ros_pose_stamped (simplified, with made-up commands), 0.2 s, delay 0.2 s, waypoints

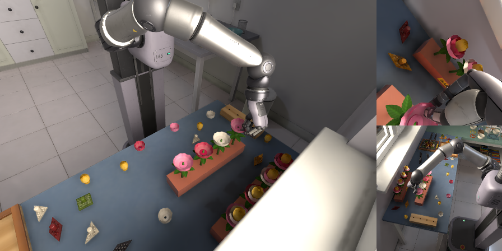R 557 0 137, -31 -14 -94, 94 -20 -28, 0, tips 13 31 105, 14 42 105, 6 37 59, -8 34 53. Base. Camera 723 -423 549, -51 50 -70, 66 75 6
pose: {position: {x: 0.5567, y: 0.0000, z: 0.1366}, orientation: {x: -0.756, y: -0.632, z: 0.163, w: 0.046}}
gripper: {position: 0.0000}
thumb: {thumb_x: 0.0127, thumb_y: 0.0308, thumb_z: 0.1045}
index: {index_x: 0.0141, index_y: 0.0420, index_z: 0.1051}
middle: {middle_x: 0.0056, middle_y: 0.0367, middle_z: 0.0593}
ring: {ring_x: -0.0083, ring_y: 0.0340, ring_z: 0.0525}
base: {forward: 0.0000, left: 0.0000, turn_left: 0.000}

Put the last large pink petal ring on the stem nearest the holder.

pose: {position: {x: 0.5570, y: 0.0001, z: 0.1213}, orientation: {x: -0.756, y: -0.631, z: 0.167, w: 0.044}}
gripper: {position: 0.0004}
thumb: {thumb_x: 0.0128, thumb_y: 0.0345, thumb_z: 0.1036}
index: {index_x: 0.0143, index_y: 0.0421, index_z: 0.1053}
middle: {middle_x: 0.0055, middle_y: 0.0367, middle_z: 0.0598}
ring: {ring_x: -0.0083, ring_y: 0.0339, ring_z: 0.0532}
base: {forward: -0.0001, left: -0.0003, turn_left: 0.000}
